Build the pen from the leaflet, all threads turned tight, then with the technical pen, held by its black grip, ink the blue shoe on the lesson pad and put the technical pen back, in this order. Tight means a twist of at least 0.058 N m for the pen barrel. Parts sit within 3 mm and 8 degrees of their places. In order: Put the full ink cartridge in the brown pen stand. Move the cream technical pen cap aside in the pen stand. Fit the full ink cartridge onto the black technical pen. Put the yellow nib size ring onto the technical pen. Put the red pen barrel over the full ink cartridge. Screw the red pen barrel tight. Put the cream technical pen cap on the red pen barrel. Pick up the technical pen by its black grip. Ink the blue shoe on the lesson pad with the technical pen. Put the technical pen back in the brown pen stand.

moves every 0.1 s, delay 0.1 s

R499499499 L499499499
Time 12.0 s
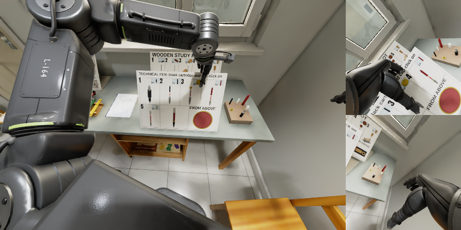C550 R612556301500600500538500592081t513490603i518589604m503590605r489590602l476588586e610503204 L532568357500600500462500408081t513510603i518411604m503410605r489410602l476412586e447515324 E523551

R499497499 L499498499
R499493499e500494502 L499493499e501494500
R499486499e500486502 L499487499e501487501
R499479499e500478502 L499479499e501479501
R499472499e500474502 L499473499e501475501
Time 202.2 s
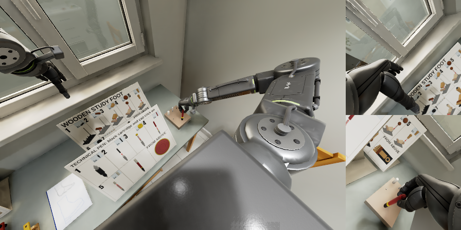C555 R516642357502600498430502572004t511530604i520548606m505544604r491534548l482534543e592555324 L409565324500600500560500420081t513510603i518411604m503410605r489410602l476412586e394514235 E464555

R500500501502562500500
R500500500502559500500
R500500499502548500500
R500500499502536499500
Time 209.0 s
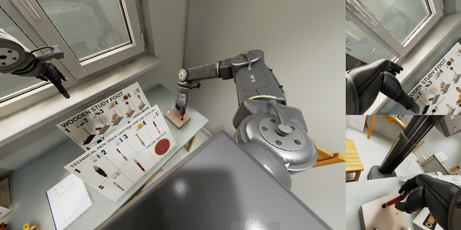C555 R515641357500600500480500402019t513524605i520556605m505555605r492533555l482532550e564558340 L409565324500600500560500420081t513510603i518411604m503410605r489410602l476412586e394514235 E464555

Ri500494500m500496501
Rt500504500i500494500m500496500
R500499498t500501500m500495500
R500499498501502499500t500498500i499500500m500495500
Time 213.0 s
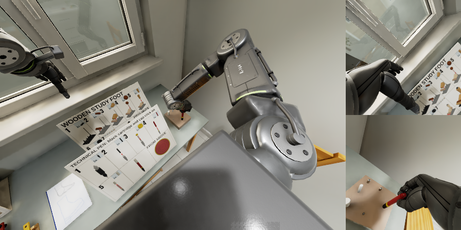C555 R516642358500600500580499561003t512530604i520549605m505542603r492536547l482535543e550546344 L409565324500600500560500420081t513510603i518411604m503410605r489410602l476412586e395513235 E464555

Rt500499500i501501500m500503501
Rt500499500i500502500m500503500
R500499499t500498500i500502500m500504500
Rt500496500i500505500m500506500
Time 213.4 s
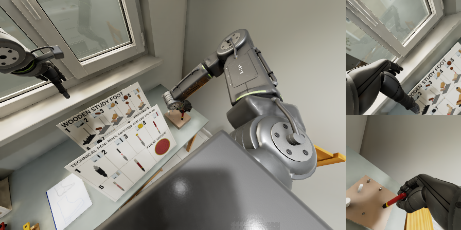C555 R516642357501600500579499561007t512528604i521551606m505545604r492536547l482535543e550546344 L409565324500600500560500420081t513510603i518411604m503410605r489410602l476412586e394513235 E464555

Rt500495501m500508501r500499504l500499501
Rm500507501r500499503l500498505
Ri499501499m500505501r500499506l500499503
Ri499500500r500499504l500500504
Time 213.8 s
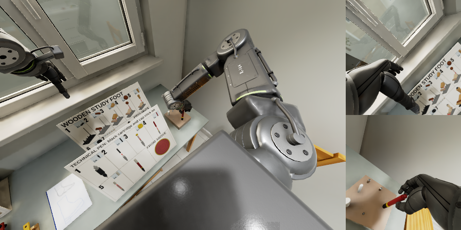C555 R516642357501600500579499561019t512523605i521556606m505553605r492535550l482534545e550546344 L409565324500600500560500420081t513510603i518411604m503410605r489410602l476412586e395513235 E464555

Rr500499504l501499503
R500499499500499500500r500500502l501499503
R500499499500489500500
R501499500500477500500l500500501
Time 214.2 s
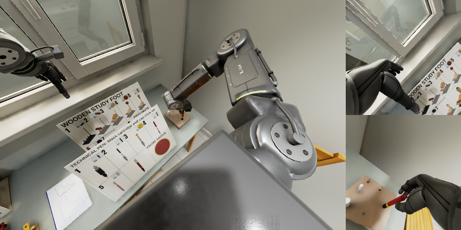C555 R516642357501600500579499561020t512523605i520556606m505555605r492534555l482533549e551546344 L409565324500600500560500420081t513510603i518411604m503410605r489410602l476412586e395513234 E464555

R501499500500461500500
R500498500500449500500
R500499499500441500500e554508485 Le500501502
R499499499500438500500e569518476 Le500501502
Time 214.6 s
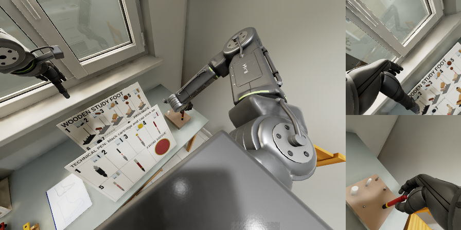C555 R516642358501600500542500591020t512523605i520556606m505555605r492534555l482533550e561545342 L409565324500600500560500420081t513510603i518411604m503410605r489410602l476412586e395513234 E464555

R499499499500437501500e575523466
R500498499500437501500e570522461
R500497499500436501500e558517461
R501497500501437501500e542512467
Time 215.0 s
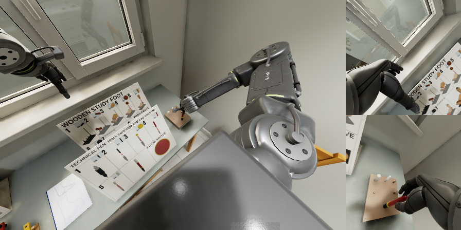C555 R515642358502600499469502595020t512523605i520556606m505555605r492534555l482533550e584553330 L409565324500600500560500420081t513510603i518411604m503410605r489410602l476412586e394513235 E464555

R501497500501444502500
R501497501501453502500e513501488
R499497500500460502500
R499497500500463501500
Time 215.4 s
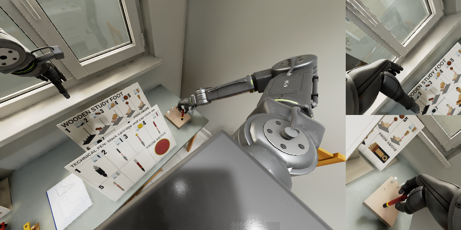C555 R515642358502600500418502557020t512523605i520556606m505555605r492534555l482533550e591554325 L409565324500600500560500420081t513510603i518411604m503410605r489410602l476412586e394513235 E464555

R499497501500465501500e494497505
R499498501500466501500
R499498500500466501500
R499498498500460501500
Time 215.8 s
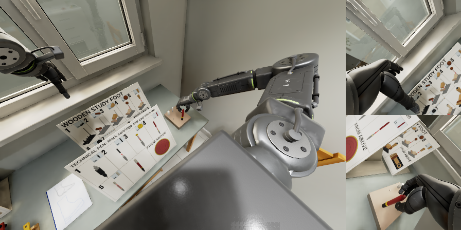C555 R515641358502600500402502519020t512523605i520556606m505555605r492534555l482533550e589553327 L409565324500600500560500420081t513510603i518411604m503410605r489410602l476412586e394513235 E464555

R498498497500450501500
R498498497499442501500
R498497497499438501500
R498497498499437500500
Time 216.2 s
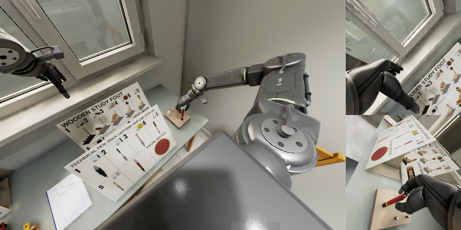C555 R515641358501600501408501461020t512523605i520556606m505555605r492534555l482533550e581556332 L409565324500600500560500420081t513510603i518411604m503410605r489410602l476412586e394513235 E464555

R500498498499437500500e453506525
R500498498500442499500
R501498498500450499500
R501498498500465499500
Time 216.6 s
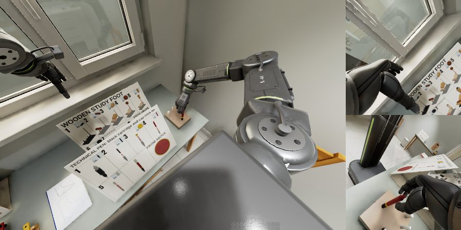C555 R515640357499600500457500410020t512523605i520556606m505555605r492534555l482533550e568557339 L409565324500600500560500420081t513510603i518411604m503410605r489410602l476412586e394513234 E464555

R501499499500480499500
hold
hold
hold
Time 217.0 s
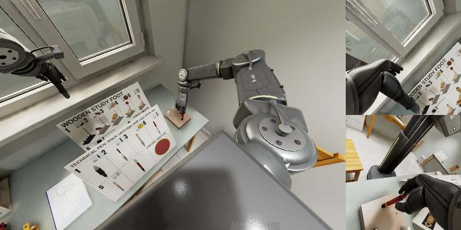C555 R515640357500600500480500402020t512523605i520556606m505555605r492534555l482533550e565558340 L409565324500600500560500420081t513510603i518411604m503410605r489410602l476412586e394513234 E464555

Rt501502500i500498500
R500499498t501506500i500494500m500496501
R500499498501501499500i500494500
Rt500506500i500493500m500495500
Rt500506500i500493500m500494500
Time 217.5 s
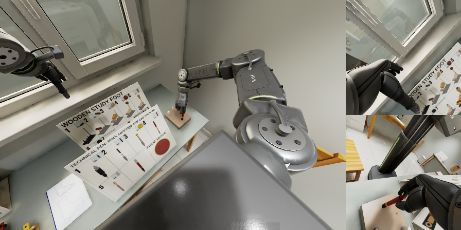C555 R515640357501600500479501402011t513528605i520550606m505552606r492534555l482533550e565558340 L409565324500600500560500420081t513510603i518411604m503410605r489410602l476412586e394513234 E464555

R500500498500500500500t500501499i500498499m500494499
R500500498500502500500t500500499m500494499
R500500498500512500500t500504499i499497499m500499500
R500501499500526500500t501510498i499493499m500499499
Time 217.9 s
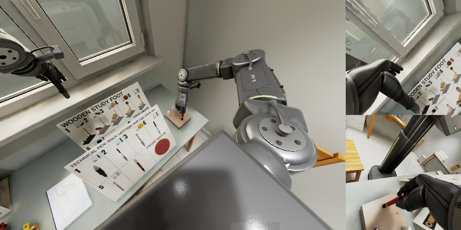C555 R515640357501600501478501402008t512527605i520548606m505546605r492534555l482533550e565558340 L409565324500600500560500420081t513510603i518411604m503410605r489410602l476412586e394513235 E464555

R500501499500542500500t501514496i499492498m500498498r500500497l500500498e528498488
R500502499501554501500t502514496i498492498m500496498l501500498
R500502499501560501500t503514496i498492497m500495498
R501502499501563501500t504514496i497491497m500494498r500500498l501501498e541493477
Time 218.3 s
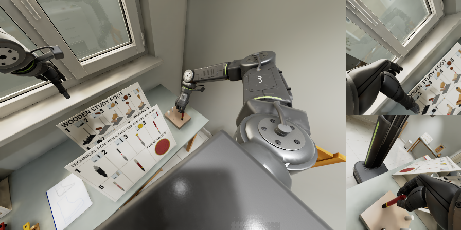C555 R515641357502600501434502425005t511530605i521547606m505547605r492534553l482533548e577557335 L409565324500600500560500420081t513510603i518411604m503410605r489410602l476412586e394513235 E464555

R501502499500563501500m500494497r500500498
R501502499501562501500r500500498l500500498
R501502499501555501500t504515495r500500498l500500498
R500502498501546501500
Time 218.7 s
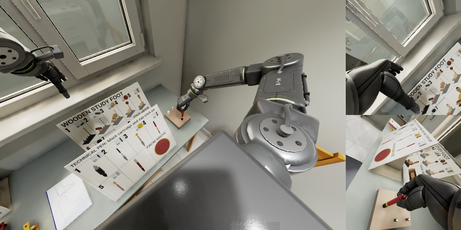C555 R515641358503600501401503489005t511529605i521547606m505546605r492534551l482533546e588554328 L409565324500600500560500420081t513510603i518411604m503410605r489410602l476412586e394513235 E464555

R499502498500540502500r500500498l500500498
R499502498500538502500
R500502498500538501500
R500502498501538501500t504515495r500501499l500501499
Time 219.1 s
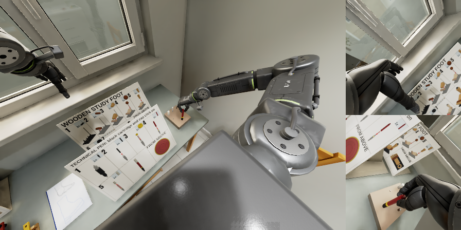C555 R515641358502600500407502538005t511530605i521547606m505546605r492534548l482533544e592554325 L409565325500600500560500420081t513510603i518411604m503410605r489410602l476412586e394513235 E464555

R501503499501541500500
R500503500502549500500
R500502501502557500500
R500502501502562500500t504515495m499495498r499501499l500501500
